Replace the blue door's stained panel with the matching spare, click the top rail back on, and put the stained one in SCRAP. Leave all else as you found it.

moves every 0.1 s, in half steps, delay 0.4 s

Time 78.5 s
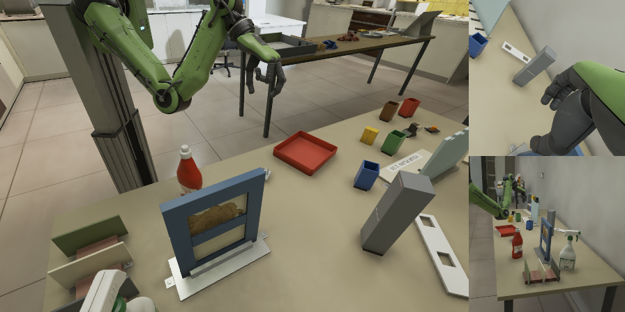C539 R519559391498598481587493451046t515517624i523577625m506578625r490540566e454570405

R452522411487528507500
R452522411488528505500
R450522410488528505500
R450522410488528505500
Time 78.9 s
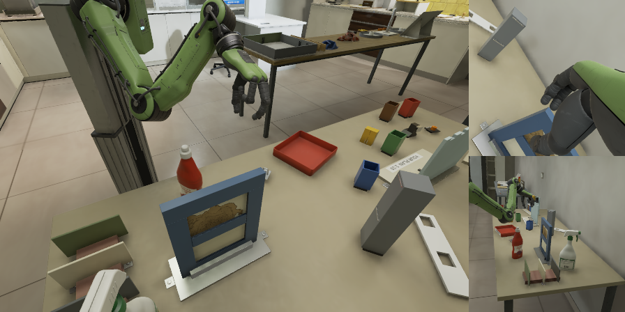C539 R508564371489596474575491434047t515516624i524578625m506578625r490540566e442569392

R454520420490524506500
R462518435491520504500
R473512457494514503500
R487504482
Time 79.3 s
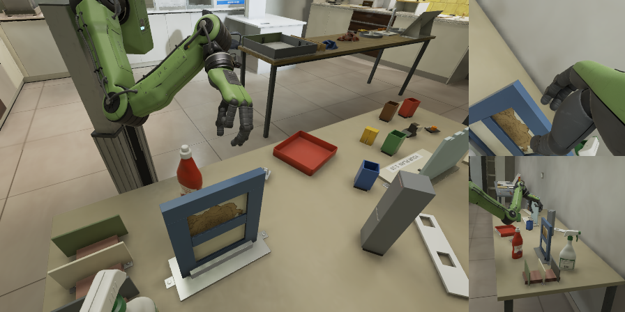C539 R498569351478593469560487421047t515516624i524578625m506578625r490540566e430566381

hold
hold
hold
hold
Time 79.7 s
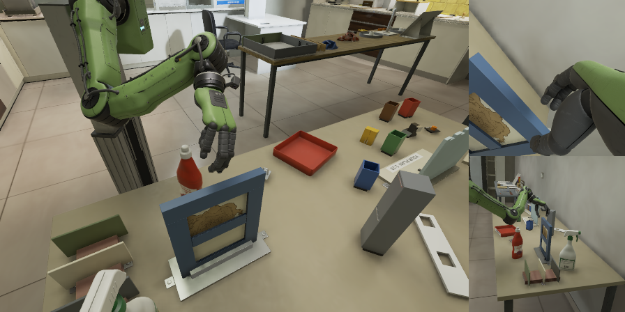C539 R489573337470590467548484413047t515516624i524578625m506578625r490540566e423562375

R513514484507500504500
R526530468514500507500t500505500i500498500m500498500r500500499
R528542467518500509500t500502500
R523546474517500511500t500507500i500497500m500497500
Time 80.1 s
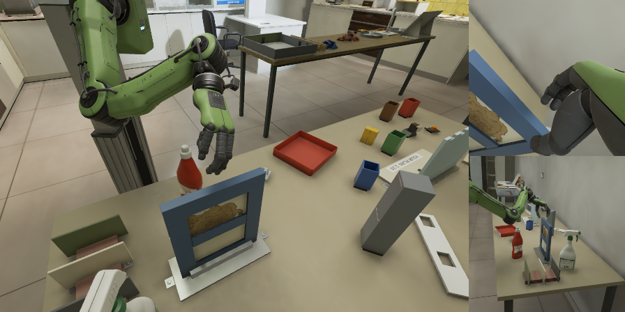C539 R489573336470589467547484413047t515516624i524578625m506578625r490540566e423562375

R510546485511500506500t500502500i500497500m500497500
R502546496504500502500t500506499i500497499m500497499
R497544501t501517496i499491499m500491498r500500498
R499540502501500498500t500503500i500496500m500496500r500500501
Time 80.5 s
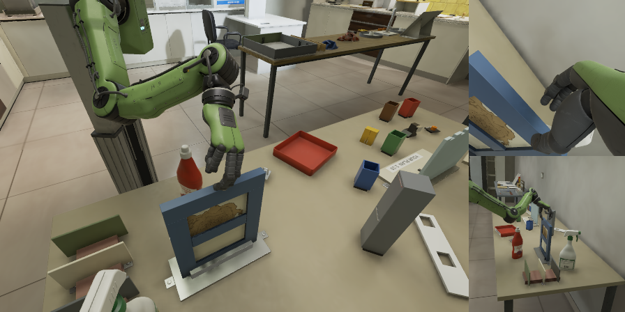C539 R493580331464591477547496412042t515519624i524576625m506576625r490540566e429562378

R501526503t500499501i500498501m500497501r500500501
Rt500493502i501498501m500498502
Ri500496501m500496501
Ri500495500m500495500
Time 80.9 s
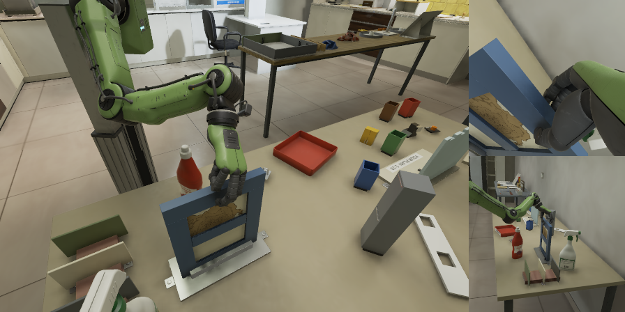C539 R493590330463591480547500412025t515530623i523569624m506569624r490540565e431564380

Ri500494500m500494500
Ri500493500m500494500
Ri500496500m500499500
Rt501516496i499493497m500493496r500500499
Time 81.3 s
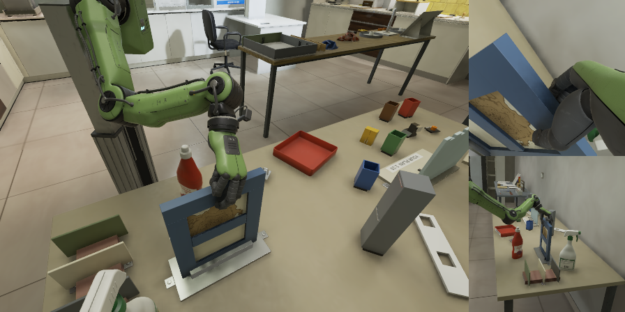C539 R494592330463591480547500412028t515523625i524566626m506566626r490540566e430565381

R499500502t503530490i498487494m500487493r500500497
Rt504536485i497483492m499483491
Ri497483493r500500497
Rt503533486i497482493m499483492r500500497
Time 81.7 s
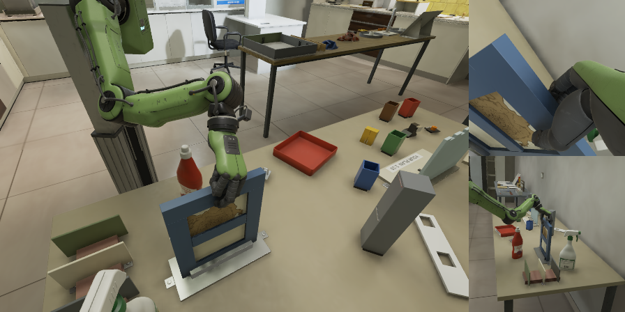C539 R494592330463591480547500412024t515523625i524561626m506562626r490540566e430565380

hold
Rr500500497
R501496503
R501488503r500501497
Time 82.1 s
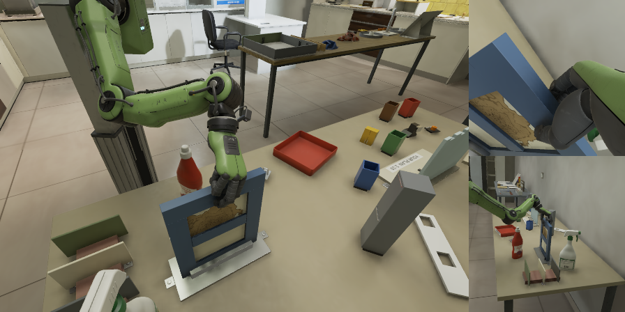C539 R494592330463591480547500412015t515530623i524560625m506561625r490541562e430565381

R501482503
R501476503498500499500
R500472504t503533485m497483491r500501498
R500480504
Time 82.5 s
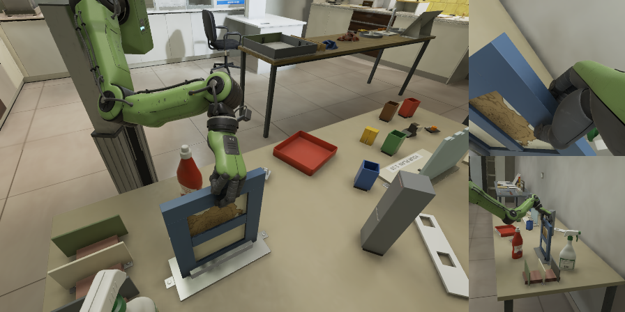C539 R493592330463591481547500412015t516530624i525561625m508561625r490541559e430565380

R500480500
R501476498
R500478500
R498488504500500500500
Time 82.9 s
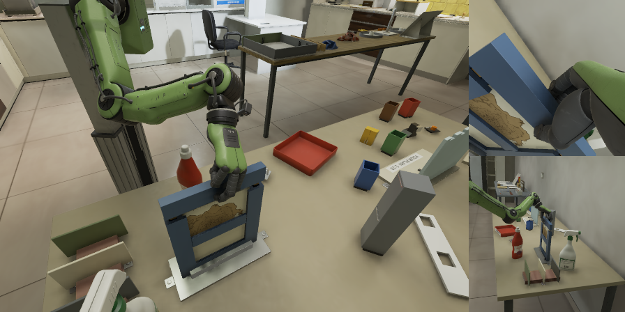C539 R494587330463591480547499412015t516530624i525560625m507560625r490542556e431564380

hold
hold
hold
R499500531499494502500t502527490i497486495m499486494r500501500
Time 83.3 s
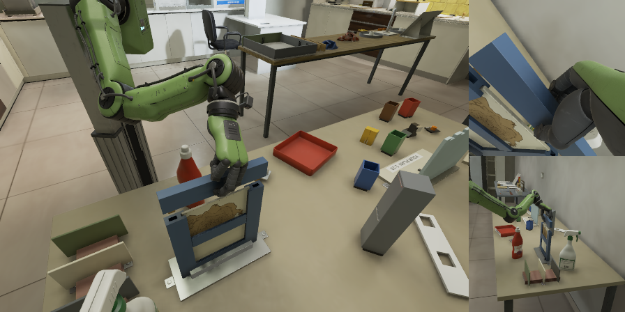C539 R494583330463591480547500412015t516530624i524560625m506560625r490542556e432562379

R498500564500484504500t502522492i497488496m500489495
R499512588499476506500t501518494i498490497m500491496
R504528597500470504500t501515495i498491497m500492496
R509544591503466504500t501513496m499492497
